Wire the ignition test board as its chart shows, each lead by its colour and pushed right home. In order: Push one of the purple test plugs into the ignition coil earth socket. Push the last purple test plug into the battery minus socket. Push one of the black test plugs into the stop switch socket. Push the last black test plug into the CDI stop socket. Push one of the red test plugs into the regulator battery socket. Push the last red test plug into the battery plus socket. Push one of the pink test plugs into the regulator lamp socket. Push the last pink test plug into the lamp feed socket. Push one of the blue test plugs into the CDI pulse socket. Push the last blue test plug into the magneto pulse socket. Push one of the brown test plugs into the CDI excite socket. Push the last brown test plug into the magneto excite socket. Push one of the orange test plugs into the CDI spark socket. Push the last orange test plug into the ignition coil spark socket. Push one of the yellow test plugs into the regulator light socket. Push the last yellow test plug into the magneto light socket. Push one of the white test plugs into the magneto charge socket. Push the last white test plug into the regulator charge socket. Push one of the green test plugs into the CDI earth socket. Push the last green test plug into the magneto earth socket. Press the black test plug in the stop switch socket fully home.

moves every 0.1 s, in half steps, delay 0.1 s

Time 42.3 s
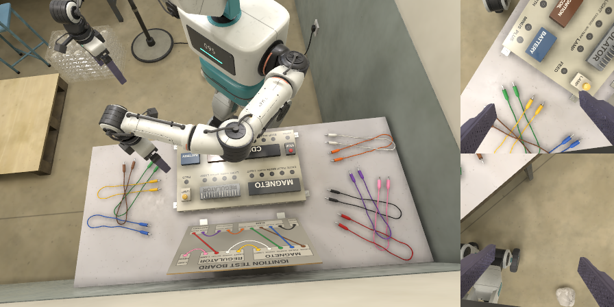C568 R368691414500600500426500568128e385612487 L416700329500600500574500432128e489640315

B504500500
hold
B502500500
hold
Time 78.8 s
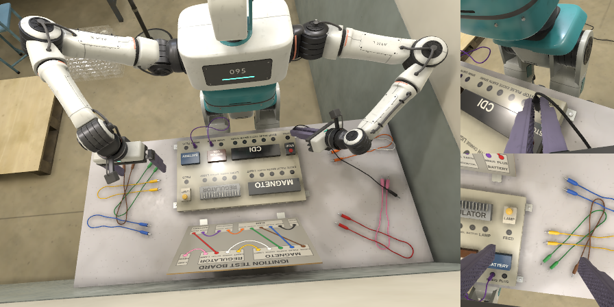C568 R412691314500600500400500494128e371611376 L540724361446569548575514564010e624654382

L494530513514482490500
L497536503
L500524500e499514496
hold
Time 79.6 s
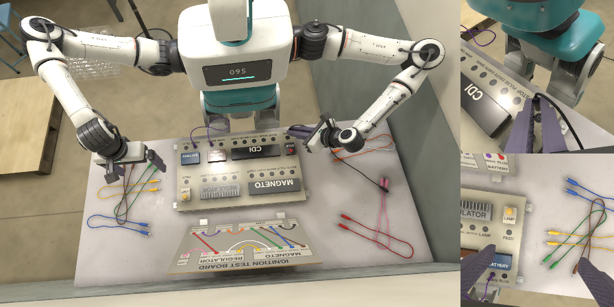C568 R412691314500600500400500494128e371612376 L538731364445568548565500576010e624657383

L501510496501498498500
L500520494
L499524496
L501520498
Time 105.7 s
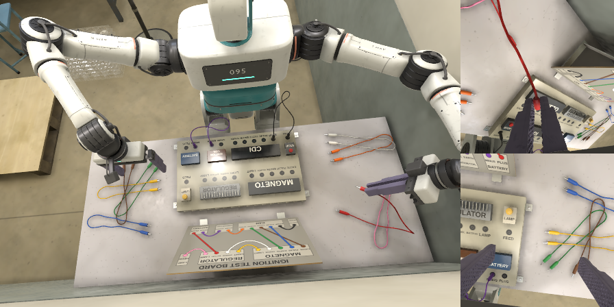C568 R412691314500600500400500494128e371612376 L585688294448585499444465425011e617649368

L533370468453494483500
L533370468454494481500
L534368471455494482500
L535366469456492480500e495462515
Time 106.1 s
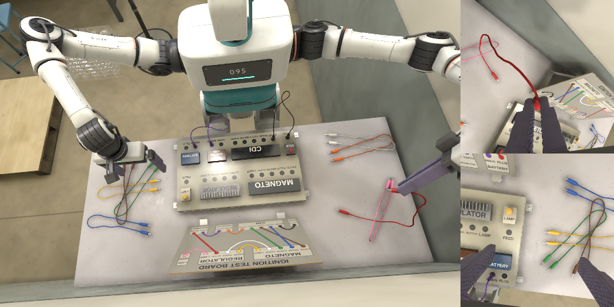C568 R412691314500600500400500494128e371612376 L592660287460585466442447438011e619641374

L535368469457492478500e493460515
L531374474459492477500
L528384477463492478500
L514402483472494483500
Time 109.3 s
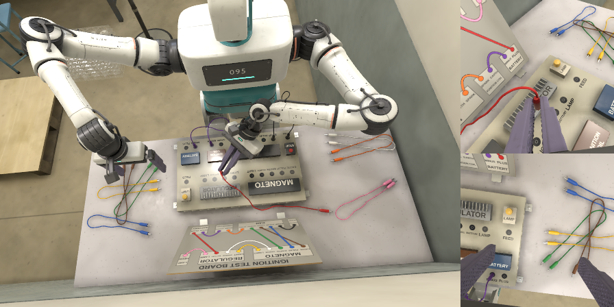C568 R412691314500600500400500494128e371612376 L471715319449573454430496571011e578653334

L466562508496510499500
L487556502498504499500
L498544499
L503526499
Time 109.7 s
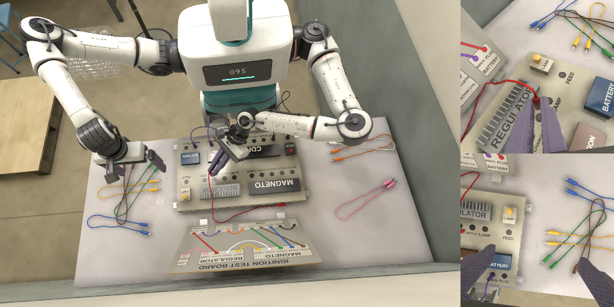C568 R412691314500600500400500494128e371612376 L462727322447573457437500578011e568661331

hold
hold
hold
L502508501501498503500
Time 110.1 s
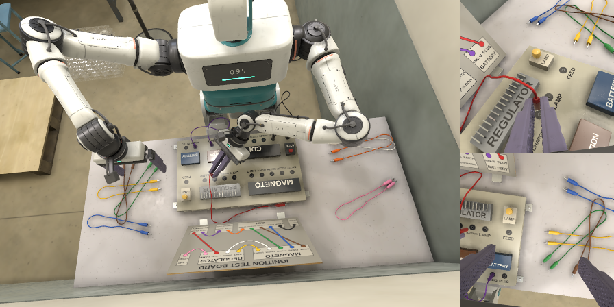C568 R412691314500600500400500494128e371612376 L462731321447573457437500578011e569664331

L502518501501496504500
L503522499
L501520498
L500516500
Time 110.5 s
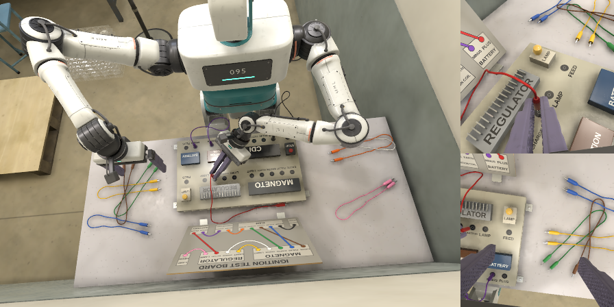C568 R412691314500600500400500494128e371612376 L463734321446572456436498576011e569667331

L500512500
L500512500
L500514500
L502522501503500499500
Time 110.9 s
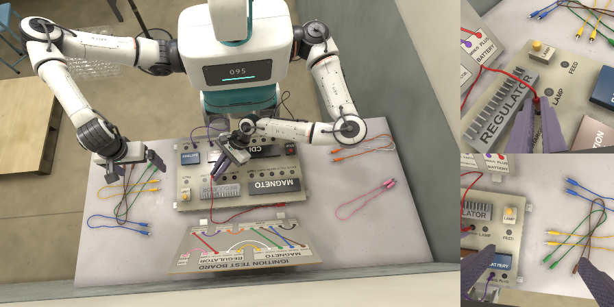C568 R412691314500600500400500494128e371612376 L463737321446572456436498577011e569669331

L504530501503500497500
L505538504504498495500
L507544504506498494500
L507538504
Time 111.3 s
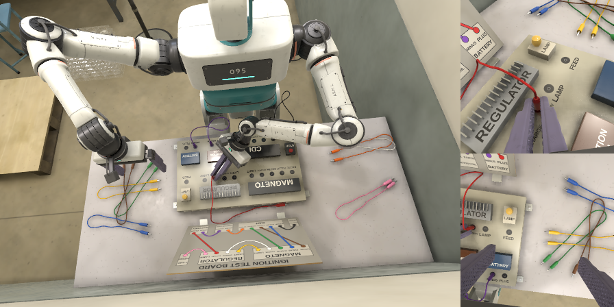C568 R412691314500600500400500494128e371612376 L463740321446572456435499576011e569672332

hold
L505538504509500490500
hold
L504526501506500494500
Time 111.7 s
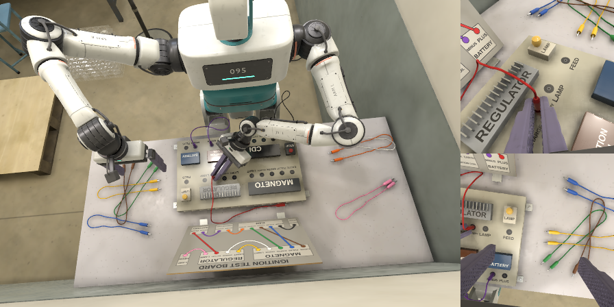C568 R412691314500600500400500494128e371612376 L463740321446571456436499576011e569672332

L502516501506500495500
L502514501
L500514500503498497500
hold
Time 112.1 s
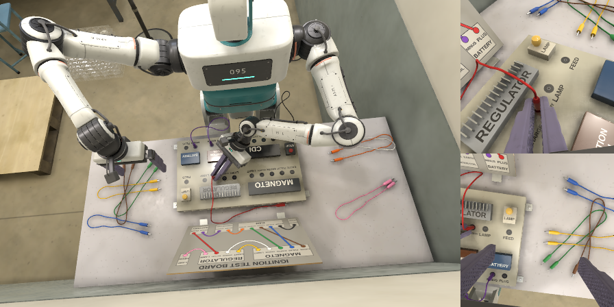C568 R412691314500600500400500494128e371612376 L463740321446572456436498577011e569672332

L502514501503500497500
hold
L502514501503500497511
hold
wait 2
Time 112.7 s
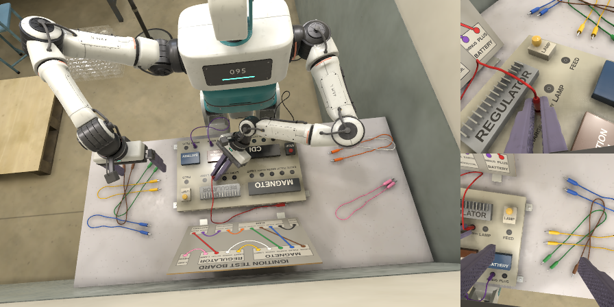C568 R412691314500600500400500494128e371612376 L463740321446572456435498576011e569672332

hold
hold
L500498500
Le486466491
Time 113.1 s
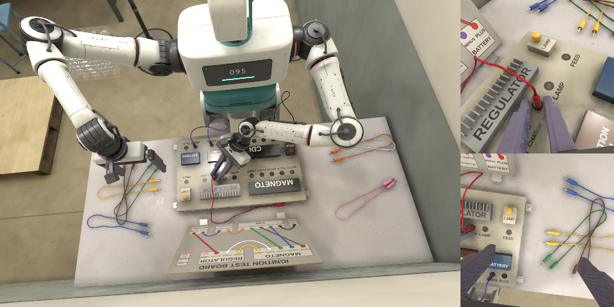C568 R412691314500600500400500494128e371612376 L463742321447573457435498576022e568673332

Le471434485
Le461422485
Le455420490
L500500500e451422495
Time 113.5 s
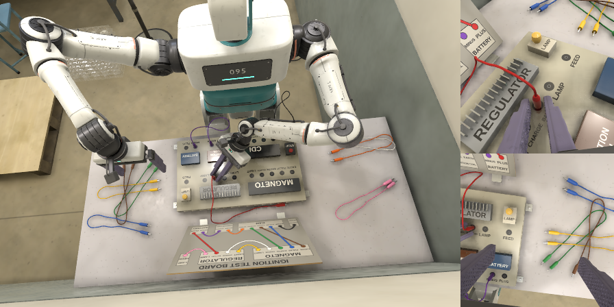C568 R412691314500600500400500494128e371612376 L463742321447573456435498576022e563661329

Le452426499
Le448430505
Le440432510
Le443436514
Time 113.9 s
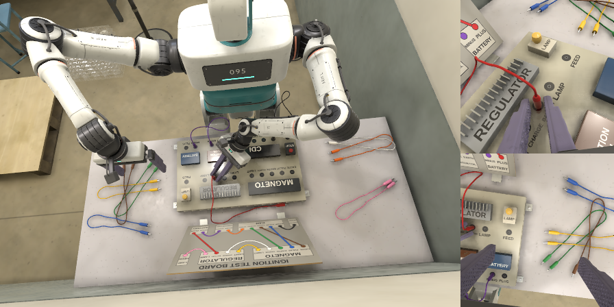C568 R412691314500600500400500494128e371612376 L463742321447573457435498576022e553645329

Le440442519
L502496501e447448521
L508482507e476456517
L519466512502502501500e514458515
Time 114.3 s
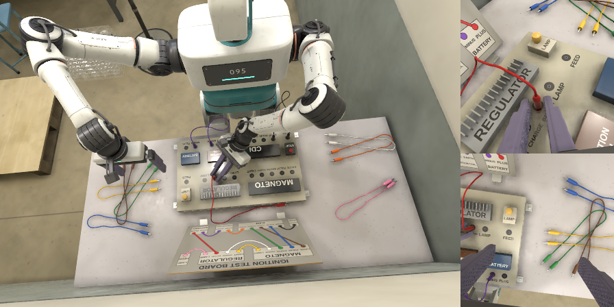C568 R412691314500600500400500494128e371612376 L463742321447573457435498576022e541633333

L537442510505504504500
L551428506512508510500
L568434503518516516500e655462534
L582450501523522520500
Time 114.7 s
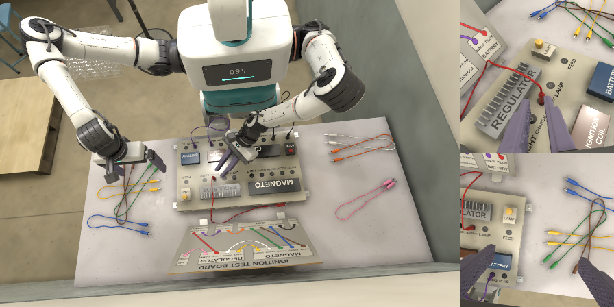C568 R412691314500600500400500494128e371612376 L470730323443573461438493578022e553621337

L590470501526526523500
L596488503528528524500
L604500503529532522500
L608500503530536518500
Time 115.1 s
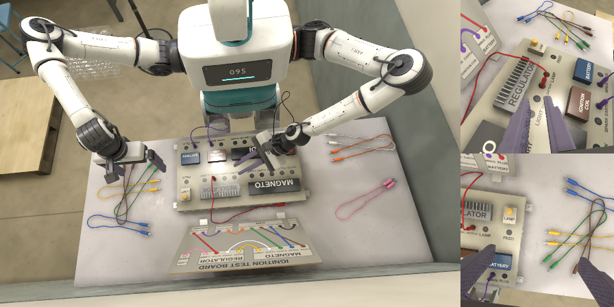C568 R412691314501600500400501494128e371612376 L489723323427567486456469584022e593628349

L617500501525536502500e559550540
L624504499512532476500e530510531
L629510497503526457500e516488524
L631510491499522449500e512488521
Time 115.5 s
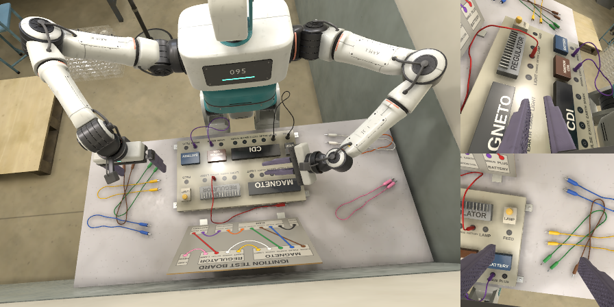C568 R412691314500600500400500494128e371612376 L515723324427567516477455586022e608638359

L632510487498520447500e510500514
L632512487496516446500e511508512
L632514487496514446500e508512507
L635514486499512445500e508520502
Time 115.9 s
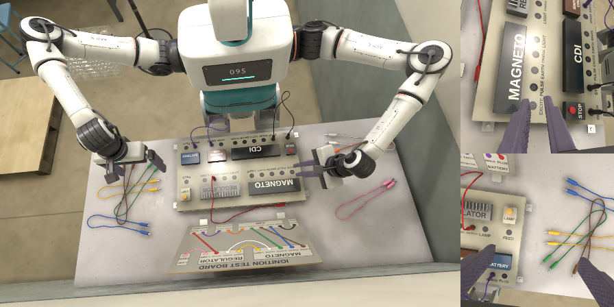C568 R412691314500600500400500494128e371612376 L544726322460588523475465590022e612638363

L633516485499510445500e501514496
L631518485499508445500e498510493
L630518487500504446500e495514488
L631518485500502446500e494516486
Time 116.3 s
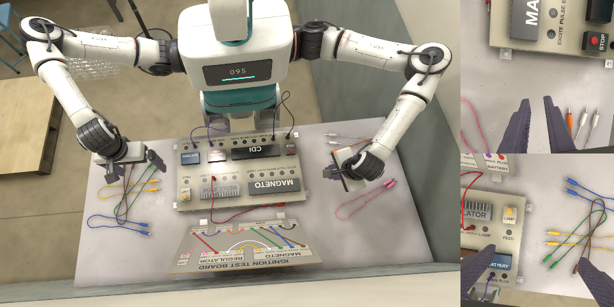C568 R412691314500600500400500494128e371612376 L574729319499597524470477592022e613642364

L630518487502502446500e488508479
L628516486504500447500e488518477
L628514486504496447500
L626516487504494447500
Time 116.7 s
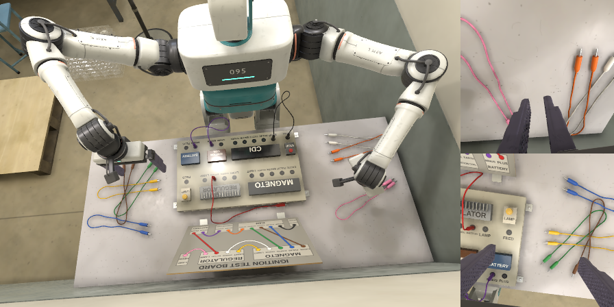C568 R412691314500600500400500494128e371612376 L603733317536590526463488592022e612645361

L611518487504494453500
L588524488505496464500e479538468
L556532490503498476500e483540476
L521542494e487536481
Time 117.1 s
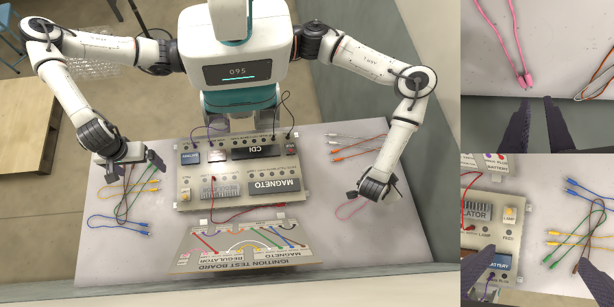C568 R412691314500600500400500494128e371612376 L628737315562572533455498589022e608652355

L499534496
L497518497498502499500
hold
hold
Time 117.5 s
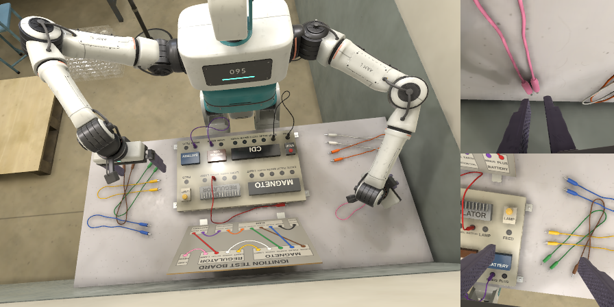C568 R412691314500600500400500494128e371612376 L630743315565568533455500589022e606657353

hold
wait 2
R498500499500502500500
R494500500499506497500
R487498500497514495500
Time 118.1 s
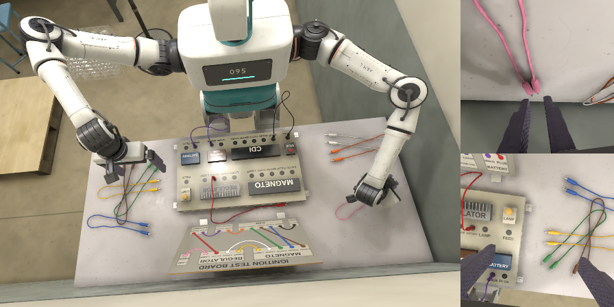C568 R411691314500600500400500495128e371612376 L630743315565568533455500589022e606657353

R480498502495522494500
R477500501494528492500e482514532
R476502503495534488500e478518537
R476504503495538484500e473528540
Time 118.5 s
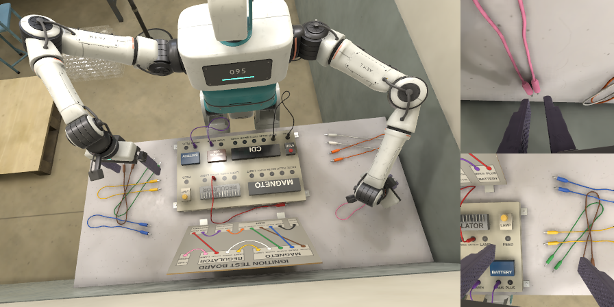C568 R407691314506600496401507513128e367615381 L630743315565568533455500589022e606657353

R478508504495542482500
R482512503496544480500
R492516499499546477500
R503520499501546471500e470562528
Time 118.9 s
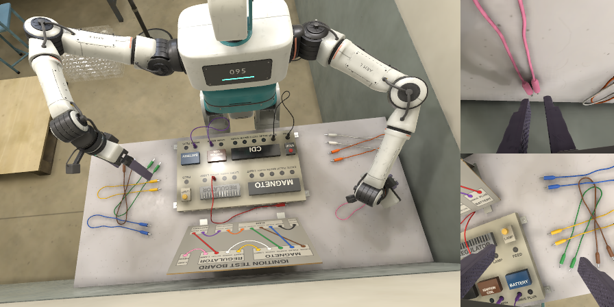C568 R403693315519598488412522543128e361623390 L630743315565568533455500589022e606657353

R514522496503544470500e469574524
R529524494504542468500e477572514
R543524490506538466500e482572505
R556520488510532468500e484578491
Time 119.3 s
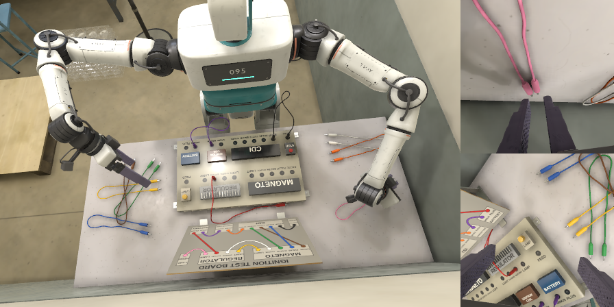C568 R407698314537591482439539569128e355638395 L630743315565568533455500589022e606657353

R565516487512528468500e490574478
R576512486514524469500e494564471
R583506489513518471500 L500500500
R585502491514514475500e504554455
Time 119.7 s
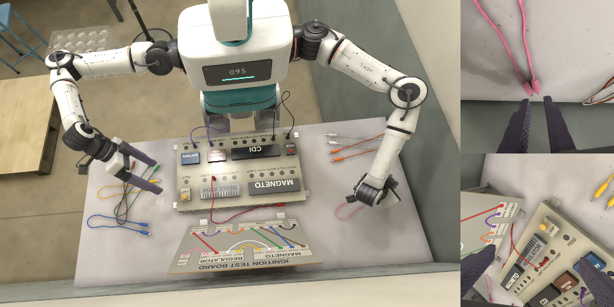C568 R423701311554582481464543583128e352653391 L630743315565568533455500589022e606657353

R584498493515510480500e507544452
R582494494514508481500e512532449
R574492498513506485500e513522454
R566492502512504489500e510514461
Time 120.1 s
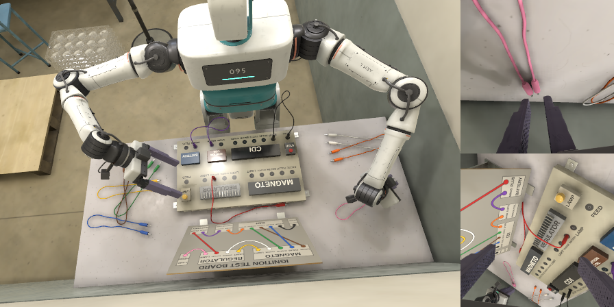C568 R441701309565575485477538590128e354663381 L630743315565568533455500589022e606657353

R557492505509502492500e511508466
R549494505508500494500e510506469
R537494503508500496500
R524496503
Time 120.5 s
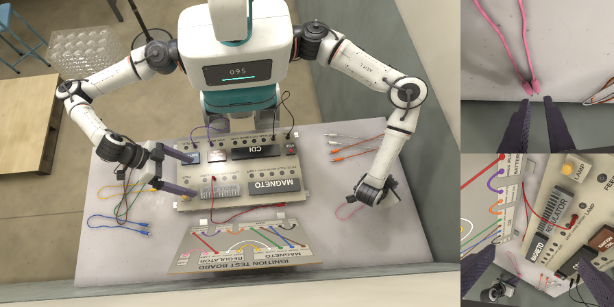C568 R453699310568572490480532593128e357666372 L630743315565568533455500589022e606657353

R514498502503500499500
R506498502501500498500
R500500500
hold
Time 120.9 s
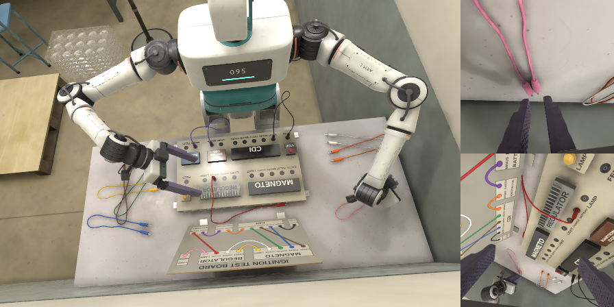C568 R455699311569572491480531593128e358667370 L630743315565568533455500589022e606657353

hold
R505502497508508502460
R510504495518518504460
R518508491528530505460
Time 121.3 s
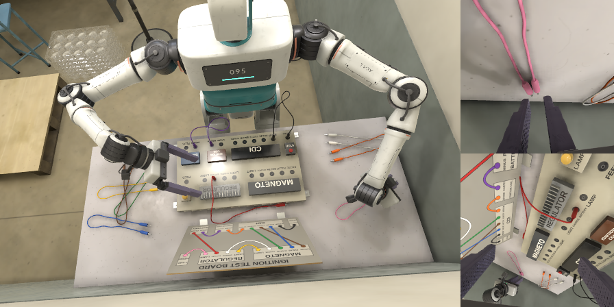C568 R456699310568573491484527595128e358667369 L630743315565568533455500589022e606657353

R523510488537542508500
R526510485541550509460
R528512486543554511460e529494448
R528512486543556511460
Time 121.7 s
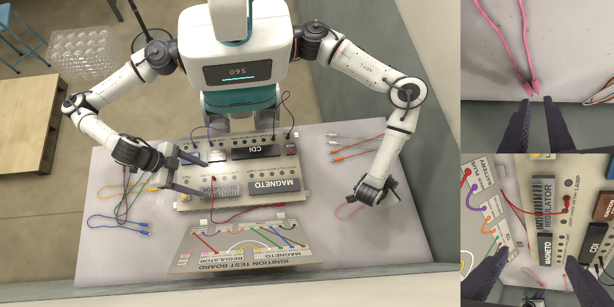C568 R461701308561579492515499599088e363668360 L630743315565568533455500589022e606657353

R528512484541558511460
R528512484539558510460
R528510486539560510460
R528510486536562511465
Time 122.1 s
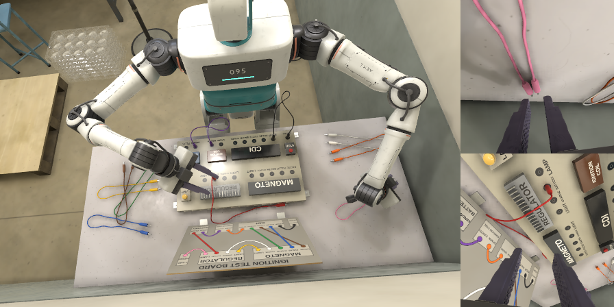C568 R467704304551586493555474579048e371667349 L630743315565568533455500589022e606657353

R530512486534562513500
R530510486532564512500
R528510486530564512500
R528512486528566511500
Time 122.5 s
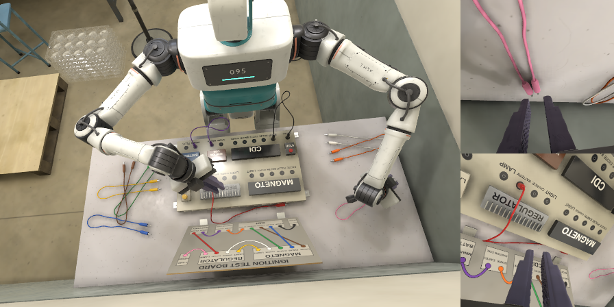C568 R473706301539592495586465536013e381665338 L630743315565568533455500589022e606657353

R528510486525566512500
R528510486523566514500
R528510486521568513500e556480469
R528510484519568512500e550480474
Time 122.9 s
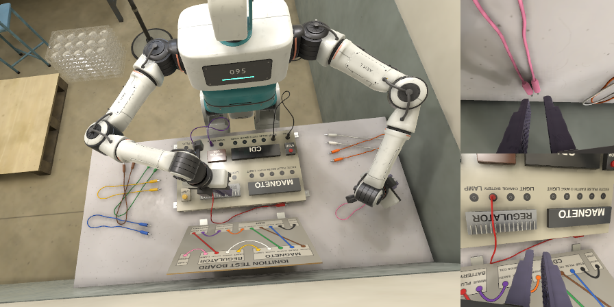C568 R480709298528596496595472484013e392662330 L630743315565568533455500589022e606657353

R528510486519568512500
R528510486517568514500 L500500500
R528508486512568514500
R528518486510570514500
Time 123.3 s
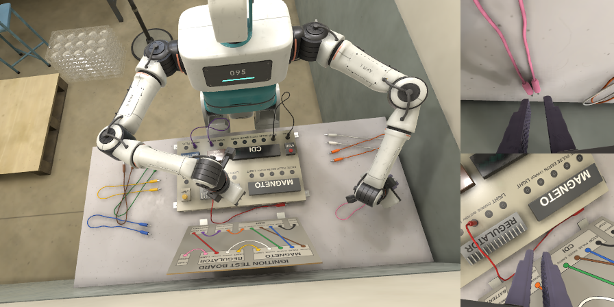C568 R486711295516599498576486436013e405658325 L630743315565568533455500589022e607657353

R528530484510570514500
R529552482508568515500
R527574481506564514500
R519582485503548511500
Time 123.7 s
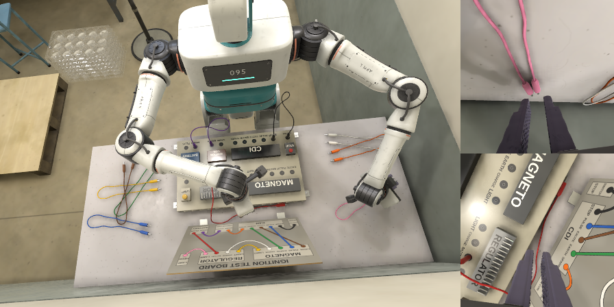C568 R492720291504600500535499406013e418658322 L630743315565568533455500589022e607657353

R512576489500530506500
R506562495499514502500
R503548499
R500526500498500499500
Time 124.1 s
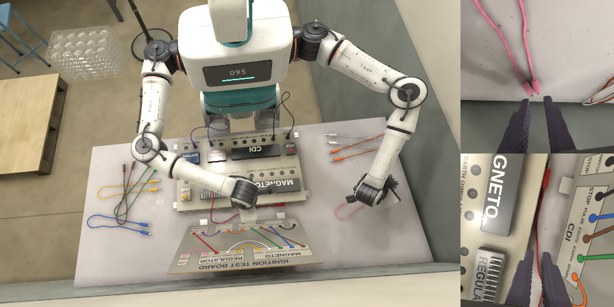C568 R494735289500600501515501401013e426665321 L630743315565568533455500589022e607657353

hold
R500500500
hold
R500502500
R498516499
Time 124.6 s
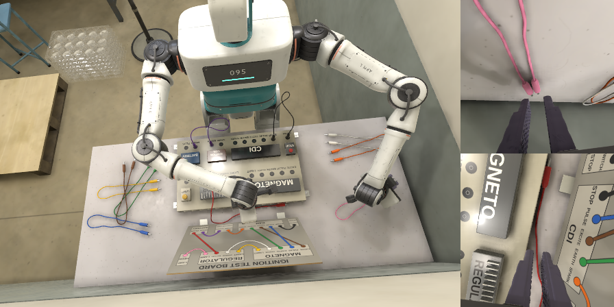C568 R494737289500600500516500401013e426667321 L630743315565568533455500589022e607657353

R497532497
R497540497
R498542499
R500540500
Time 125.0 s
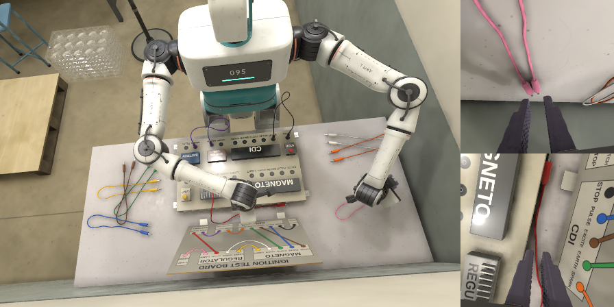C568 R494743289500600500516500401013e426670322 L630743315565568533455500589022e607657353

R500538500
R500530500
R500524500
R502514501
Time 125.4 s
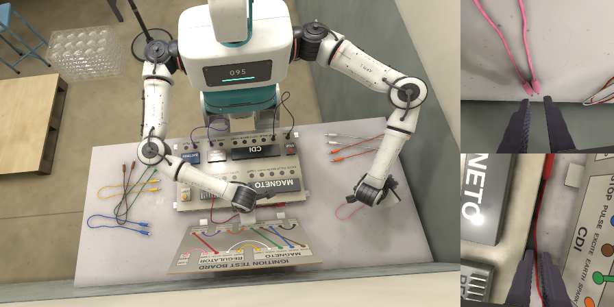C568 R493751289500600500516500401013e427673322 L630743315565568533455500589022e607657353

hold
hold
R498500499500500500487
hold
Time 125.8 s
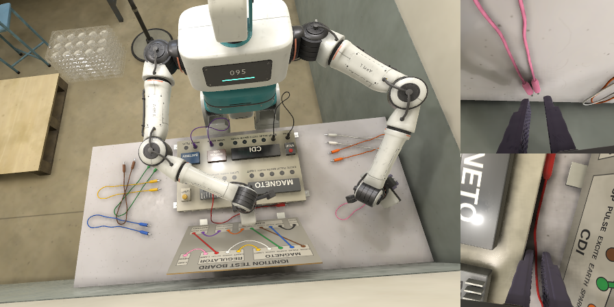C568 R494753289500600500516500401013e427674322 L630743315565568533455500589022e607657353

hold
hold
hold
hold
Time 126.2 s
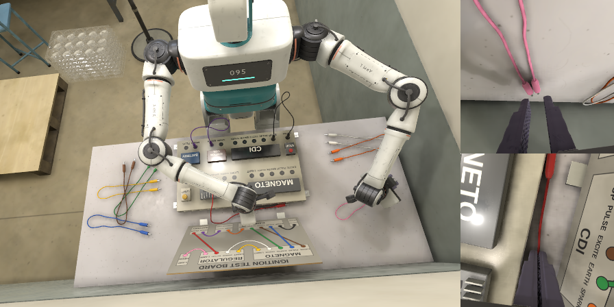C568 R493753289500600500516500401002e427674322 L630743315565568533455500589022e607657353

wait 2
R500480500
R502460501
R502444501
R503436503
